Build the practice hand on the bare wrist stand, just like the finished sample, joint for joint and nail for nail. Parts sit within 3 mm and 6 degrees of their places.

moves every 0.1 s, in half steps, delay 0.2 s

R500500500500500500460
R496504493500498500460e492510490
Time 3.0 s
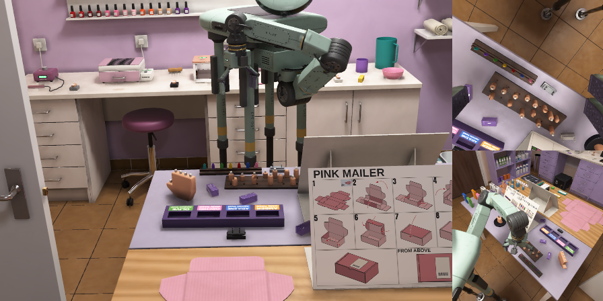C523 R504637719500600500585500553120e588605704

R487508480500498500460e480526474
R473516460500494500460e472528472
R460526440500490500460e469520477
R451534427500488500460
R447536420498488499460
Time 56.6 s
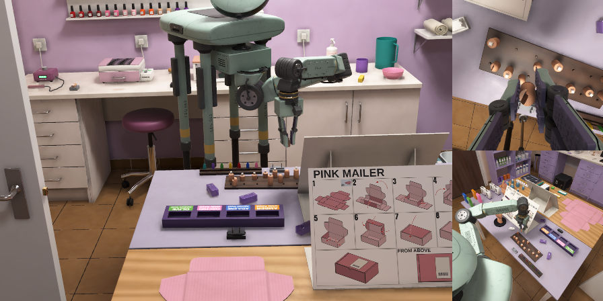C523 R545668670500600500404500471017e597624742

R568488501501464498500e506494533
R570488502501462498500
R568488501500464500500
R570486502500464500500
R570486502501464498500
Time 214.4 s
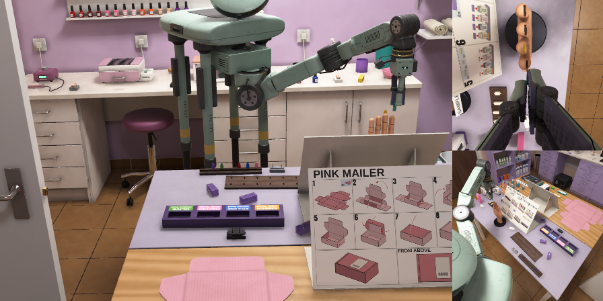C523 R635638673500600500502500600001e593614744

R500514500
R499512498
R501508498
R501506498
R501506498
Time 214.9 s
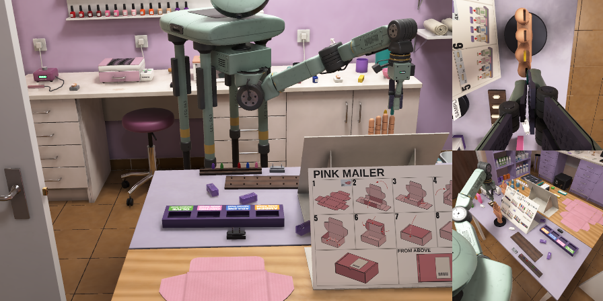C523 R634641674500600500502500600001e595616747

R501506498
R501506498
R500508500
R500508500
R499506502
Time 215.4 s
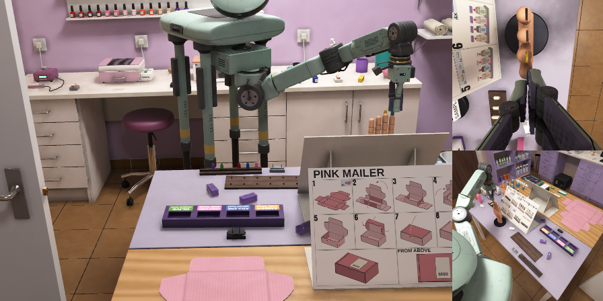C523 R634643673500600500502500600001e595617747

R499506502
R499506502
R500504500
hold
hold
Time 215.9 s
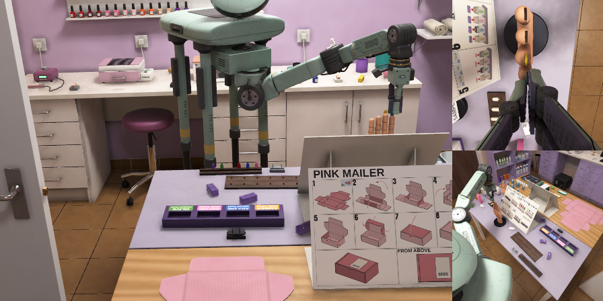C523 R634645673500600500502500600001e596617748

R500498500500500500510
R500498500500500500508
R500498500
hold
hold
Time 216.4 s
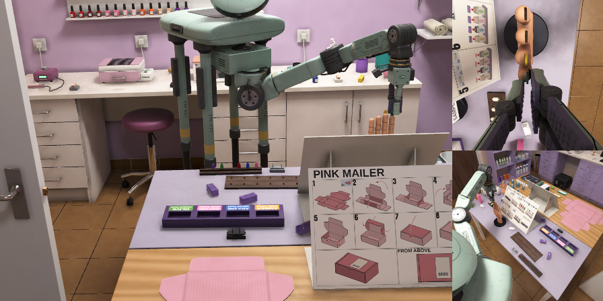C523 R634645673500600500502500600011e596617748

hold
R500486500
R498472501
R481466503
R463468507
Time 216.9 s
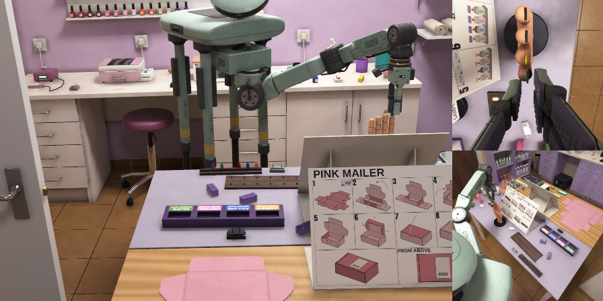C523 R634643673500600500502500600014e595617747

R435478510
R413494514
R401506515
R400516517
R398524517
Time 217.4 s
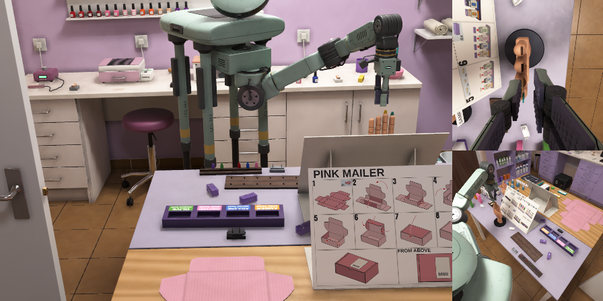C523 R620637676501600500502500600014e595613754

R398528517
R396530516
R396530516
R398532517e497494518
R400532517e499496510
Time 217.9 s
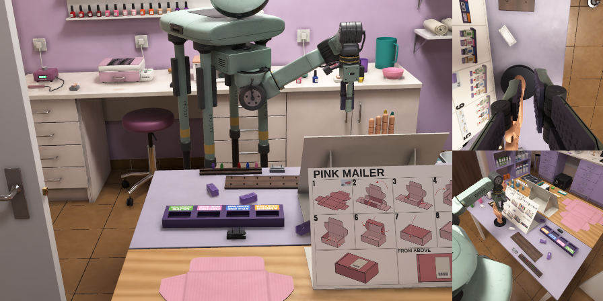C523 R595642680501600500502500600014e596612765

R398530517e511520490
R399530515e511522482
R398532517
R398530517e503510472
R399528515e507520456
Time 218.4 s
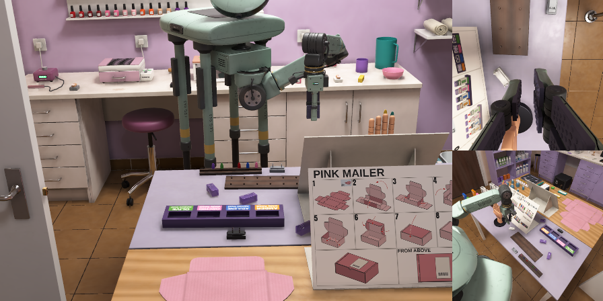C523 R565652685501600500502500600014e597614766

R399530515
R396532516e495508447
R398530517e495514434
R401530515e493520426
R398530517e483516417
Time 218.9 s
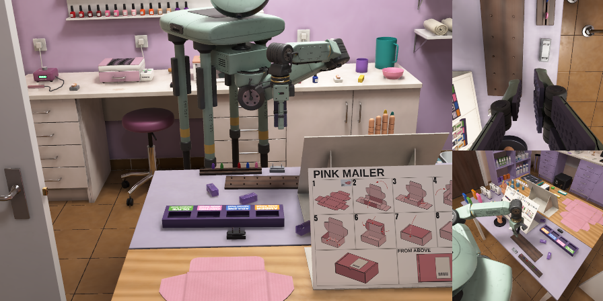C523 R537660690501600500502500600014e597615755

R398530517e474518410
R399530515e466514408
R401534515e459518404
R403538516e450518406
R405546514e444524407
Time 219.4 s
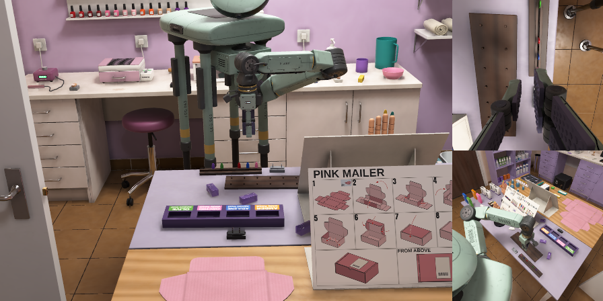C523 R509669694501600500502500600014e590619732

R407550515e436530407
R412554514e434520421
R422554513
R448548507
R470542504
